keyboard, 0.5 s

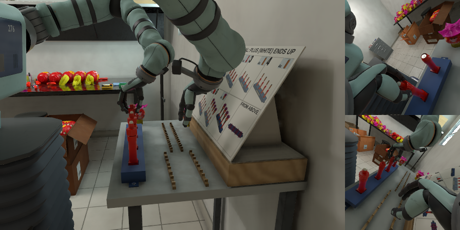R 29 175 570, -24 97 -3, -11 0 99, 30, tips 13 18 105, 18 60 105, 4 61 105. L -132 203 768, 0 100 -1, 98 0 -18, 18, tips 13 -25 104, 18 -56 105, 3 -55 105. Base. Camera 1107, 0 28 96, 100 0 0

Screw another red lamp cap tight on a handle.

R> x1 L> d1 s1 e59 x15
